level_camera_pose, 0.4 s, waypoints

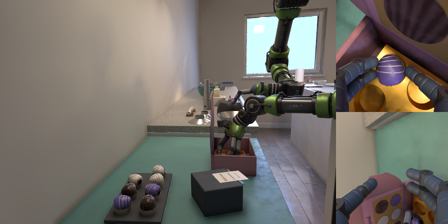R 314 199 1121, -77 57 28, 58 81 -7, 44, tips 0 -31 146, 12 29 147, -12 30 147. L 194 353 903, -45 86 -24, -30 10 95, 40, tips 0 28 145, 12 -28 146, -12 -30 146. Base. Camera 394, -1 18 98, 100 4 0
R579550530423557528558581493044t500500500i500500500m500500500 L549588476455586476470510595040t500500500i500500500m500500500 B500500500

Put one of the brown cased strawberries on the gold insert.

Rt500499500 L548573470454586477473511596042t500503500i500499501m500501500
